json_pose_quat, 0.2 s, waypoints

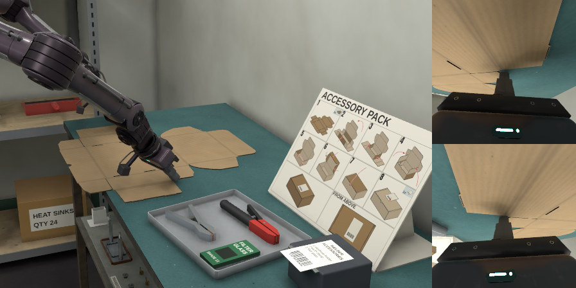R 571 -160 18, 55 29 -79, -46 89 1, 0. L 514 279 20, 60 -13 -79, 21 98 0, 0. Base. Camera 269 -1602 660, 26 90 -35, 96 -27 1
{"right": {"position": [0.571, -0.160, 0.018], "rotation": [0.317, -0.225, 0.918, 0.080], "gripper": 0.000}, "left": {"position": [0.514, 0.279, 0.020], "rotation": [0.325, 0.100, 0.940, -0.036], "gripper": 0.000}, "base": [0.000, 0.000, 0.000]}

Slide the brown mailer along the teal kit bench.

{"right": {"position": [0.566, -0.158, 0.033], "rotation": [0.312, -0.229, 0.918, 0.081]}, "left": {"position": [0.520, 0.283, 0.037], "rotation": [0.321, 0.088, 0.941, -0.068], "gripper": 0.001}}
